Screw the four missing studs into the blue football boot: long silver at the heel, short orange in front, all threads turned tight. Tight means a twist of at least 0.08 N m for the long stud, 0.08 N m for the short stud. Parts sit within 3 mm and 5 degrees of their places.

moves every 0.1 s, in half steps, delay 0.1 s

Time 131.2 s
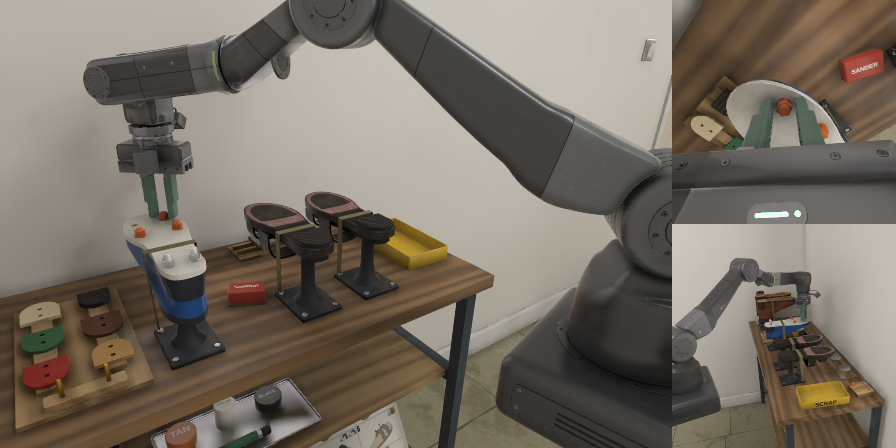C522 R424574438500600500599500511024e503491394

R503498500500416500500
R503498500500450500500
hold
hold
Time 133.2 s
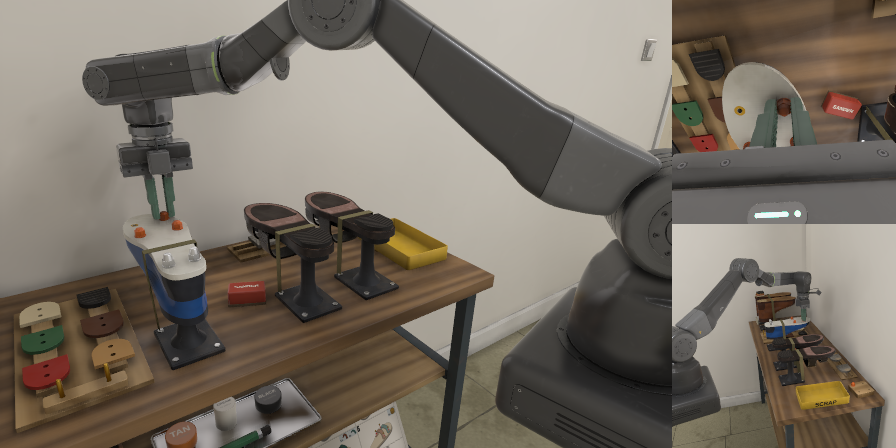C522 R424575438500600500592500540014e502491394

R504498502501596501500
R503498500501606501500
R503498500500610500500
R503498500500610500500
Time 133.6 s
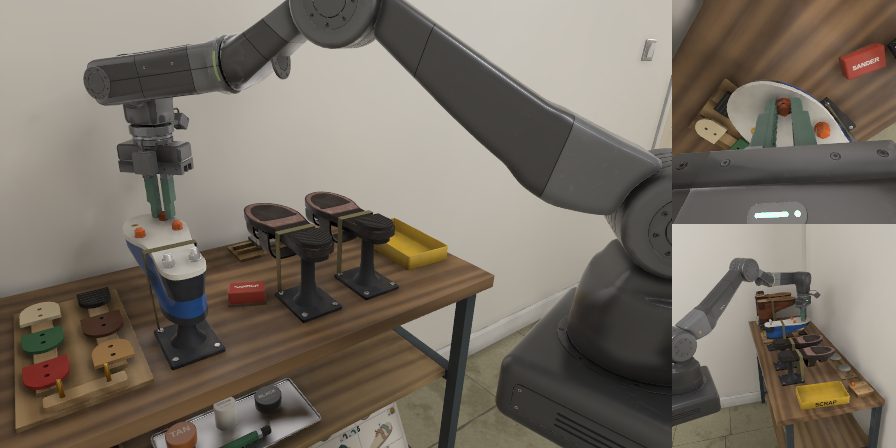C522 R424575438500600500594500465014e503491394

R503498500500610500500
R503498500500610500500
R503498500500610500500
R503498500500610500500
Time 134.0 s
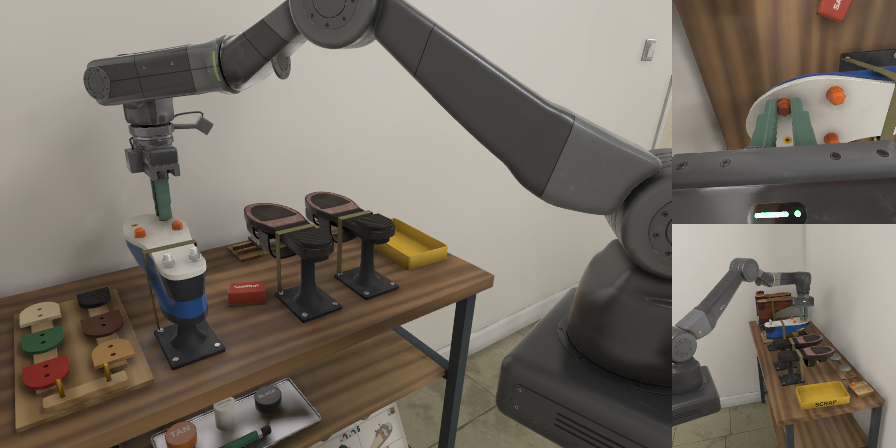C522 R424575438500600500537500407014e503491394

R503498500500610500500
R501498501500610500500
R503498503500610500500
R503498503500610500500
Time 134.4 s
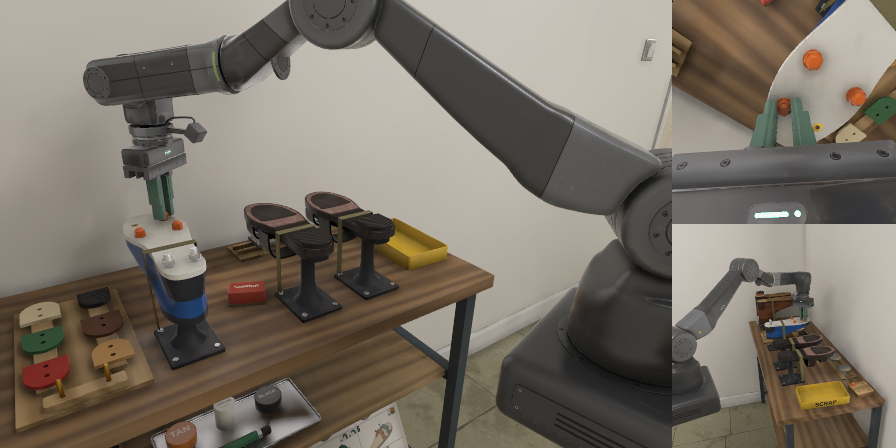C522 R424575438500600500456500410014e502491394

R503498503500610500500
R503498503501610501500
R503498503501610501500
R503498503500610500500
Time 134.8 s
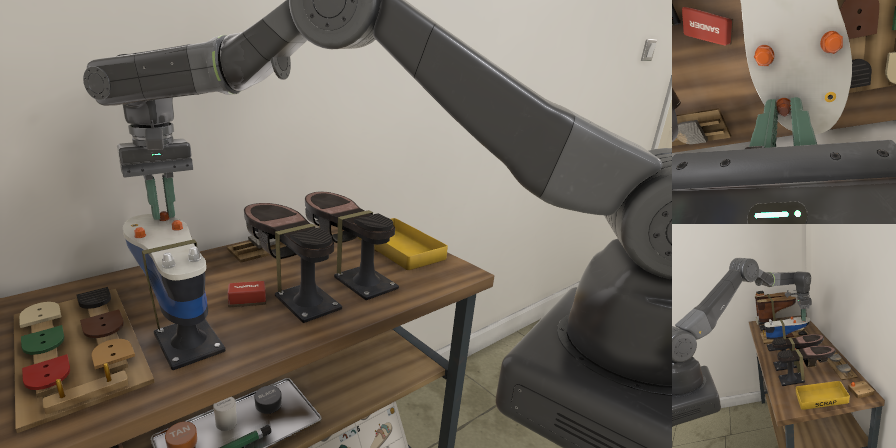C522 R424575438500600500404500472014e503491394

R503498503500610500500
R503498503500610500500
R504498502501610499500
R504498502501610499500
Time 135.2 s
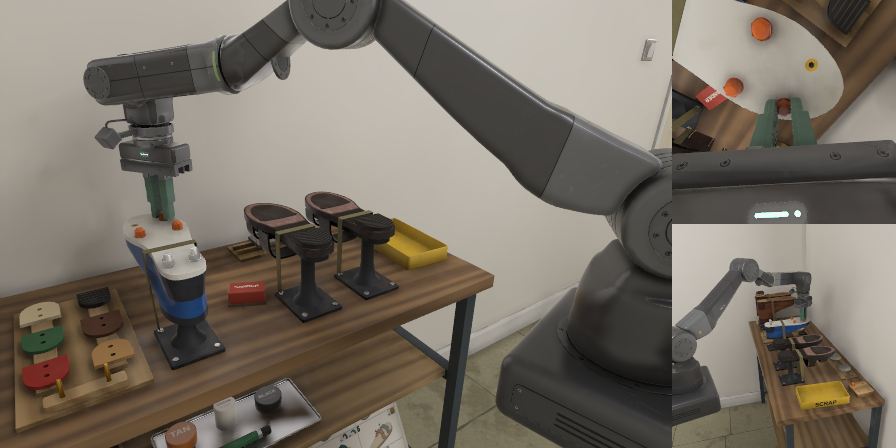C522 R424575438500600500415500553014e502491394

R504498502500610500500
R504498502500608500500
R506498503501598499500
R504498502501584499510
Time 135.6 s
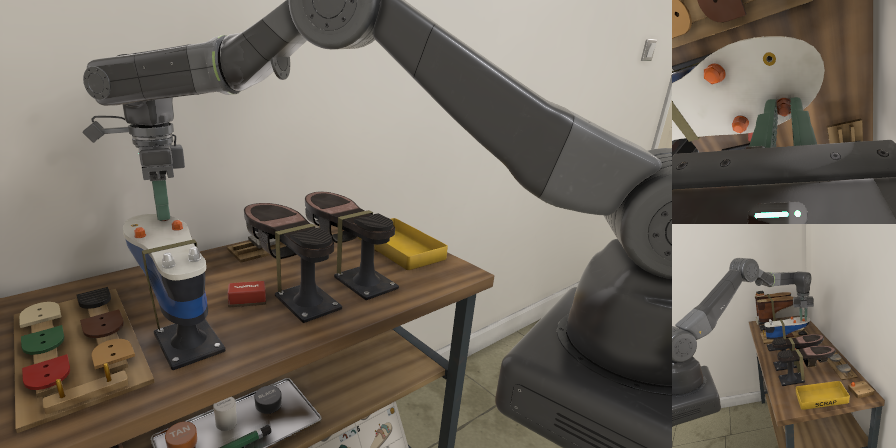C522 R424575438500600499478500598014e503491394

R504498502501550499500
R504498502500518500500
hold
R503498500500494500500
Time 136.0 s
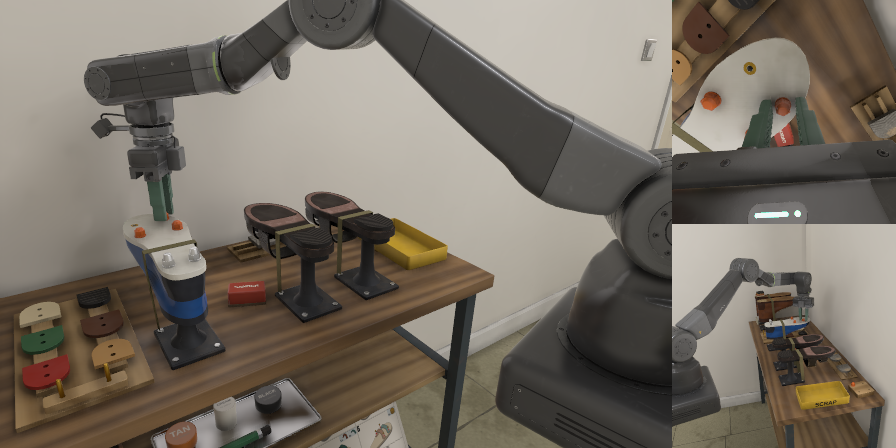C522 R424575438500600499501501600024e503491395

R503498500503462500500
R503498500501430501500
R503496497500408500500
R503498500500396500500
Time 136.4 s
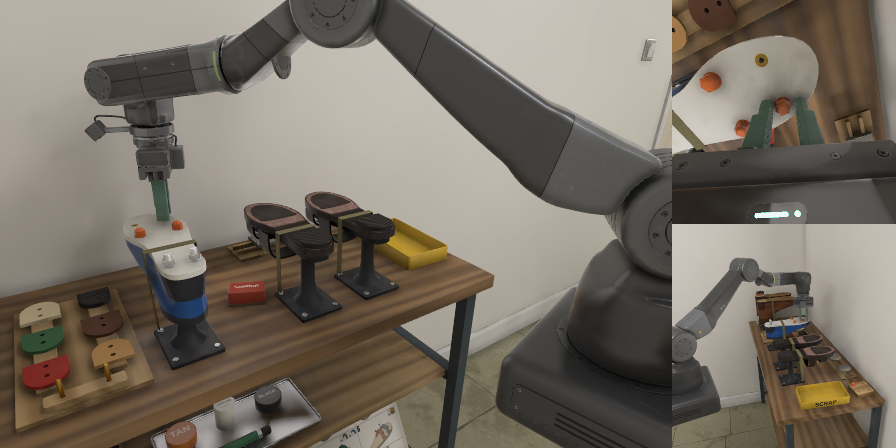C522 R424575438500600500457500590024e503490394

R503498500500390500500
R503498500500390500500
R503498500500390500500
R503498500500390500500
